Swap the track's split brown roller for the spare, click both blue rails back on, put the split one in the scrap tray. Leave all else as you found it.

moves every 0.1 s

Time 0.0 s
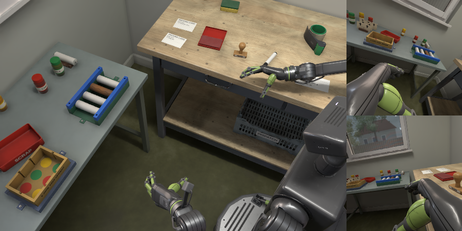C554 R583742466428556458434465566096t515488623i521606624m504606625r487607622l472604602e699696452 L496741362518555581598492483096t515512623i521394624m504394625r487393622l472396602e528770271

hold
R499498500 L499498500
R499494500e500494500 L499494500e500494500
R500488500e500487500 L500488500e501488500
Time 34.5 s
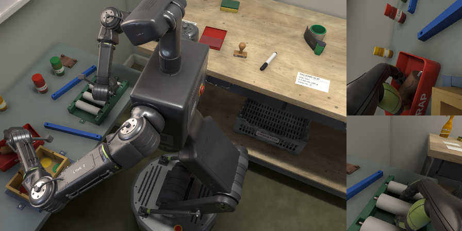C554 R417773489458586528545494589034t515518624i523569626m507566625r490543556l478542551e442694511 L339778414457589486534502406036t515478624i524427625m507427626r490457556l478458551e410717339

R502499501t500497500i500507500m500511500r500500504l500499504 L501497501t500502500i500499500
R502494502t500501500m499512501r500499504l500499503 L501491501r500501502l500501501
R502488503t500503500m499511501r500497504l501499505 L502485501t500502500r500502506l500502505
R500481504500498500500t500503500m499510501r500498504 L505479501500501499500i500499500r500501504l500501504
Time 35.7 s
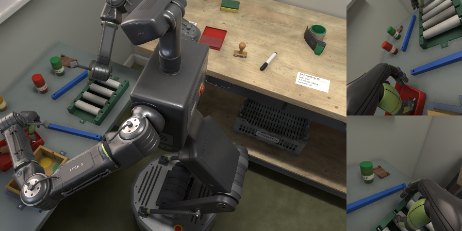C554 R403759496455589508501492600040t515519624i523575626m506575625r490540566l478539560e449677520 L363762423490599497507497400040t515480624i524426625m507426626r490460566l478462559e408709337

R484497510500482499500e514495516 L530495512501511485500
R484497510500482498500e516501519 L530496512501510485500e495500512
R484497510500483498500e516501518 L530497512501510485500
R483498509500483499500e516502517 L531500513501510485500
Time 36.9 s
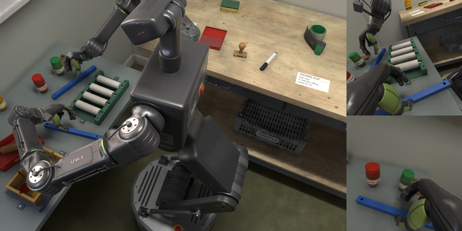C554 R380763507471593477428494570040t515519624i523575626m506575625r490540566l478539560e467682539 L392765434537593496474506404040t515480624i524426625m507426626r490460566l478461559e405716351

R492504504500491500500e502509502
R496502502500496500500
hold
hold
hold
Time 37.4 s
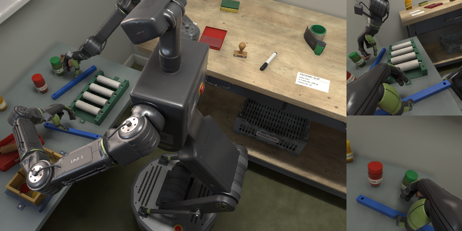C554 R379764507472593476425495565040t515519624i523575626m506575625r490540566l478539560e467685539 L392765434537593496474506404040t515480624i524426625m507426626r490460566l478461559e405716351

hold
hold
R501498499 L501499499
L500500498
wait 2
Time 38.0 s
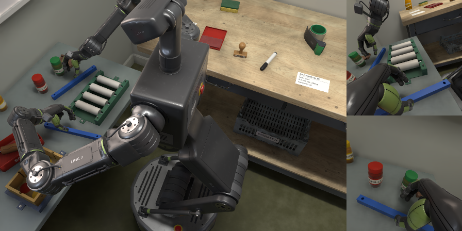C554 R379763507472593476425495566040t515519624i523575626m506575625r490540566l478539560e467684539 L392765434537593496474506404040t515480624i524426625m507426626r490460566l478461559e405716351

hold
R501503499t500503500i500498500m500499500 L501503500
R501509499t501511498i500494499m500495499r500500498l501500498 L501508499
R501517498t500504499i500497499m500498499r499500500l501500500 L502517499
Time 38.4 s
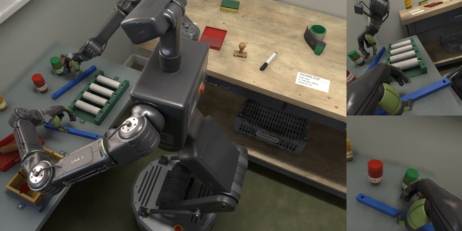C554 R379767507472593476425495566031t516525624i523571625m506572625r490540565l479539559e467686539 L392768434537593496474506404040t515480624i524426625m507426626r490460566l478461559e406717351

R502523498t500511498i500494499m500494499r500500498l500500498 L502523500500500501500
R502523498t499496501i500502501m501500501r500500501l500500501 L501524500
R502519499 L501519499
R501513500 L501514499
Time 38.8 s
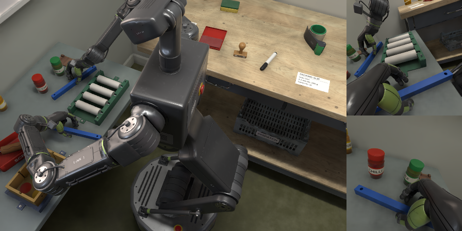C554 R379776507472593476425495565032t515524624i523572626m507571625r490540566l479539560e466693538 L393778434536593496474505404040t515480624i524426625m507426626r490460566l478461559e407721353

R501509500m500501500 L501509500
L501504499
R501500499 L501501499
hold
hold
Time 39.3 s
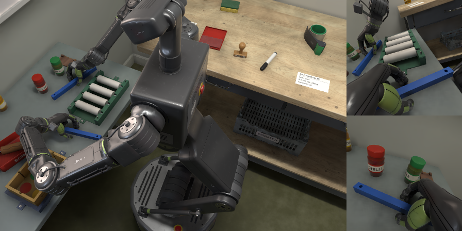C554 R379778507472593476425495566034t515522624i523572626m507572625r490540566l479539560e465695537 L392780434536593496474506404040t515480624i524426625m507426626r490460566l478461559e408723353

Lt501494500i497507500m497507499
Lt501487500i497507501m497510500
Li498507501m498510500
Li499508500m500507500
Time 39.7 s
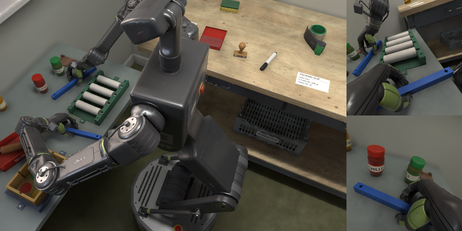C554 R379778507472593476425495566034t515522624i523572626m507572625r490540566l479539560e465695537 L392780434536593496474506404019t516469624i521433626m504436625r490460566l478461559e408723353

Lm500509499
Lm501510499
Lt500498500m501510498
Lt500496500
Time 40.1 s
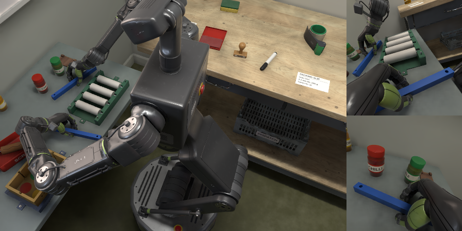C554 R379778507472593476425495566034t515522624i523572626m507572625r490540566l479539560e465695537 L392780434536593496474506404016t516471625i521439625m505442626r490460566l478461559e408723353

Lt500493499m500504497
Lt499489498m499501497
Lt499487497m499496498
L501499500t499487496m499496498
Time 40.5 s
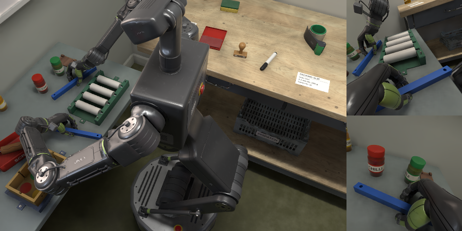C554 R379778507472593476425495566034t515522624i523572626m507572625r490540566l479539560e465695537 L392780434536593496474505404014t516466625i521437626m503437625r490460566l478461559e408723353

Rt501508500i498493499m497493500
Rt502510500i498491500m497491500 Lt498503500i501504499m501504501
Ri498491500m498491500 Lt497507500i501508498m502508501
Ri499494500m500492500 Lt497508501m502508501
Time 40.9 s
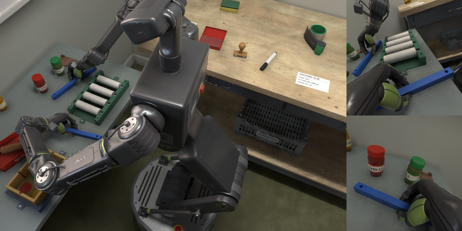C554 R379778507472593476425494565016t516531624i521563626m504563625r490540566l479539560e465695537 L393780434536593496474506404016t515470625i522440625m505440626r490460566l478461559e408723353

Rm500491499 Lt497505500m501508500
Rt500502500m501491499 Lt498499500i500503499m500505499
Rt500505500 Lt500493499m499501498
Rt499508499m501496498 Lt501486498m497495499
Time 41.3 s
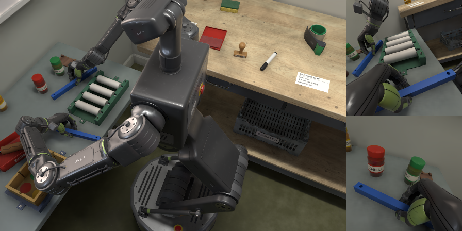C554 R379778507472593476425494565014t517530625i521561626m505558626r490540566l479539560e465695537 L393780434536593496474506404015t513472625i522442624m504442626r490460566l478461559e408723353

Rt499511498m500500497 Lt502481497m496492499
Rt499512496m499505498 Lt503479496m497492499
Rt499513495m499505498 Lt503480495m499494499
Rt499511495i501498499m499503498 Lt503484494m502499499
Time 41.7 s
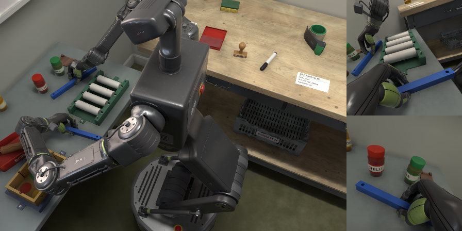C554 R379778507472593476425495566014t516536624i521564626m504565624r490540566l479539560e465695537 L392780434536593496474506404014t514463625i523435626m501433625r490460566l478461559e408723353

Rt498508496i501494498m499499499 Lt503488494m504506500
L501498500
L501493499
L501485499t499508501m500509499
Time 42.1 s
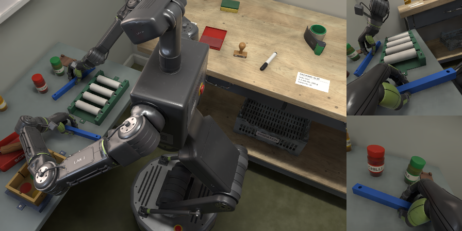C554 R379778507472593476425495566014t515535623i522564626m503565624r490540566l479539560e465695537 L392778434536593496474505404014t515464623i523436626m505435626r490460566l478461559e408722353

L501472500t498511502m499511499
L502461502500499500500t498512502e493483494
L507463506500494500500t499504501m499506499
L514472512500488499500t500495500m500503499
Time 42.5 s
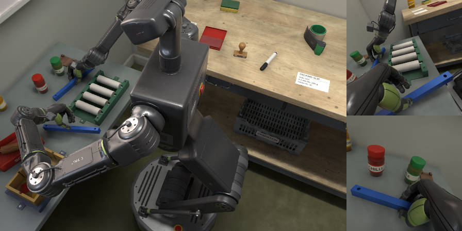C554 R379778507472593476425495566014t514535623i522563626m503565624r490540566l479539560e465695538 L394764436536593498480505402017t513476626i522443624m503446625r490460566l478461559e406717349

L517484515500484500500t501492499i500501500
L517493516500483500500t501493499
L518496516500482499500
L518496516500482499500
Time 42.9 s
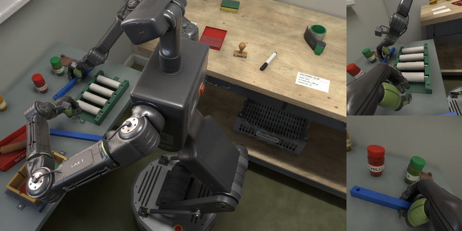C554 R379778507472593476425495566014t514535623i522563626m503565624r490540566l479539560e465695538 L402761444536593507507505400008t514468625i522444624m504446625r490460566l478461559e407715345

L518496516500483500500
Rt499496503m502492501 L518496516500483500500e498496499
Rt498494504i500495499m503492501 L518496516501483500500e498497502
R501498500t499494504m503492501 L518496515501483499500
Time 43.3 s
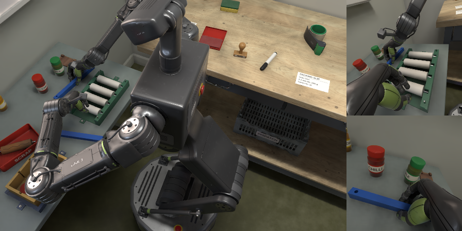C554 R379778507472593476425494565016t513529626i522559625m505560626r490540566l479539560e465695538 L409760451532593516532505405008t514468625i522444624m504446625r490460566l478461559e407714344

R501495499t500499501m502492499 L518496515500482499500
R502490499500499500500t501505498m500494498 L518496516500482500500
R505480496501498500500t501504497m498498498 L518496516500482500500
R510472491501496500500 L518496516500482500500
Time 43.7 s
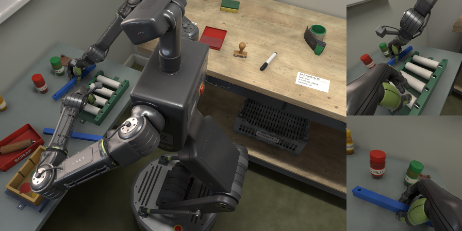C554 R380774506473593476424494564015t514527626i522558625m505557626r490540566l479539560e466692539 L416758458528593523554505416008t514468625i522444624m504446625r490460566l478461559e407719349

R518469484500492501500 L517496516500483500500
R524471478500490501500e518489513 L517496516500483500500
R526471476500489500500 L518496516500482500500
R526474476500489500500 L519496517500482500500e505516537
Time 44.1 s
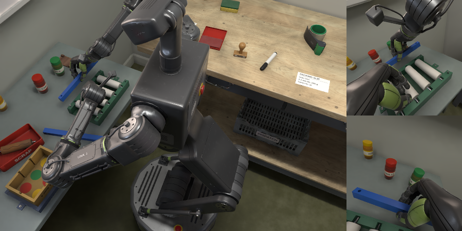C554 R391759496476593472415493551016t514527625i522559625m504557625r490540566l479539560e474686543 L424757467520593531576505436008t514468625i522444624m504446625r490460566l478461559e409728361

R522490480500490500500 L519496517500482500500e506513540
R517507485500493500500 L518498516500483500500
R509512491500496500500 L514509513500487500500
R503510496 L510519509500491500500
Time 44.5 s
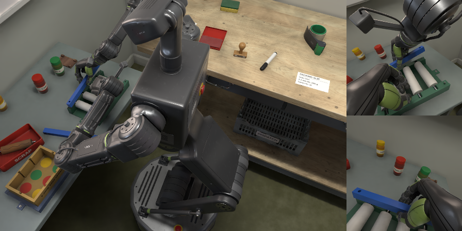C554 R397762491478593470410493544016t514527625i522559625m504557625r490540566l479539560e476686545 L430759474512593535589505455008t514468625i522444624m504446625r490460566l478461559e413735377

R501506498 L506520503
L502515499500499500500
L500508498
hold
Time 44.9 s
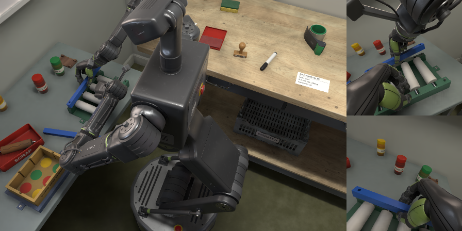C554 R397763491478593470410493544016t514527625i522559625m504557625r490540566l479539560e476688545 L431765474512593535590505457008t514468625i522444624m504446625r490460566l478461559e416738378

hold
hold
R500498499499500501500 L501493499t501509500i502485502m502483501
R500498499 L500487498500501500500t501513500i502481502m502480501
R500499500499501501500 L494483493500505501500i502484501m502483501e489487493
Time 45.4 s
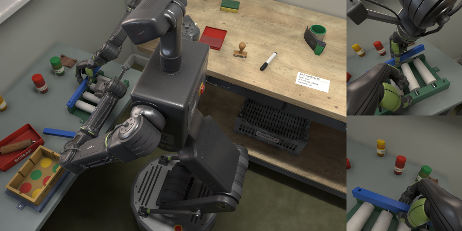C554 R397763491478593470410493544016t514527625i522559625m504557625r490540566l479539560e477688545 L431762474512593535590505456028t515475625i523432626m505433626r490460566l478461559e416738378

R500500500499501502500 L488482487499510502500m501492500
R500500499498501503500 L483483483499514503500
R500499499498501504500 L481486481500516503500
R501499500498501504500 L481491480499516503500
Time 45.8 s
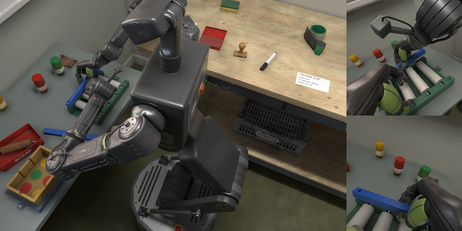C554 R396764491474591468411491545016t514527625i522559625m504557625r490540566l479539560e478690546 L425756469514594531581507442041t515481625i524425626m506425626r490460566l478461559e409729367

R501499500498501503500 L481494480499516503500
R501500500e506510502 L481498480499517503500
R500499499500500501500e504509501 L480502480499517503500
R500499500500500501500 L480504480499516503500
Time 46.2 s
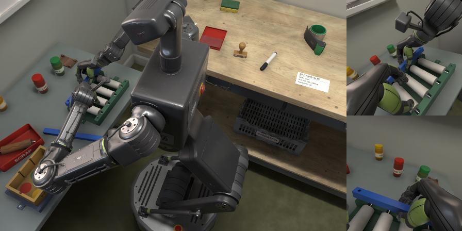C554 R396764491470589466412489546016t514527625i522559625m504557625r490540566l479539560e481694547 L416755459517595525561509421041t515481625i524425626m506425626r490460566l478461559e406720352

L481504481499516503500
L481504481499516503500e498477479
L481504481500516503500
L481504481499516503500
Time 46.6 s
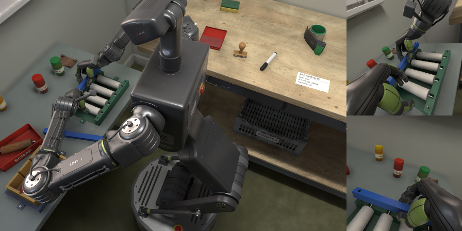C554 R396764492470589466412488546016t514527625i522559625m504557625r490540566l479539560e481694547 L407758451519596519539511409041t515481625i524425626m506425626r490460566l478461559e406711342

L480505481499516503500
L480506480499516503500
R501499499 L481506481499517503500
L482507481499517503500
